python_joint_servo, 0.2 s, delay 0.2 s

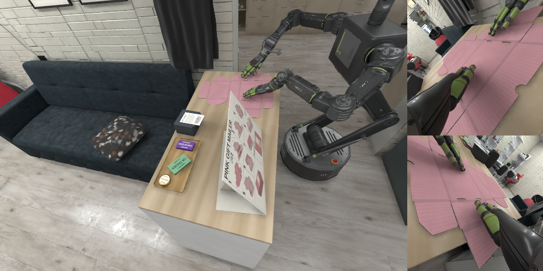R joints 84 55 -96 106 63 -43 32, 527 -186 -19, 6 3 -100, 86 50 7, 31, tips 55 104 75, 27 144 97, 4 156 99, -18 144 99, -40 121 88. L joints 73 40 -79 102 56 -60 35, 537 94 -12, 3 -2 -100, -86 50 -3, 30, tips 56 -104 74, 27 -143 97, 5 -154 102, -18 -145 97, -40 -123 85. Torso joints 364. Base. Camera 768 1011 761, 12 -65 -75, -99 -2 -13
right.servo_j([1.472, 0.966, -1.682, 1.851, 1.099, -0.759, 0.555])
right.gripper.move(0.031)
right.move_thumb(0.055, 0.104, 0.075)
right.move_index(0.027, 0.144, 0.097)
right.move_middle(0.004, 0.156, 0.099)
right.move_ring(-0.018, 0.144, 0.099)
right.move_little(-0.040, 0.121, 0.088)
left.servo_j([1.271, 0.695, -1.371, 1.773, 0.977, -1.042, 0.614])
left.gripper.move(0.030)
left.move_thumb(0.056, -0.104, 0.074)
left.move_index(0.027, -0.143, 0.097)
left.move_middle(0.005, -0.154, 0.102)
left.move_ring(-0.018, -0.145, 0.097)
left.move_little(-0.040, -0.123, 0.085)
torso.move(0.364)
base.move(0.000, 0.000, 0.000)

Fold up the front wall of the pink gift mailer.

right.servo_j([1.470, 0.951, -1.690, 1.828, 1.127, -0.768, 0.536])
right.gripper.move(0.030)
right.move_index(0.026, 0.144, 0.096)
right.move_middle(0.005, 0.153, 0.102)
right.move_ring(-0.018, 0.145, 0.096)
right.move_little(-0.040, 0.121, 0.087)
left.servo_j([1.253, 0.692, -1.377, 1.760, 0.964, -1.025, 0.610])
left.gripper.move(0.028)
left.move_thumb(0.056, -0.103, 0.075)
left.move_middle(0.004, -0.153, 0.102)
left.move_ring(-0.018, -0.144, 0.098)
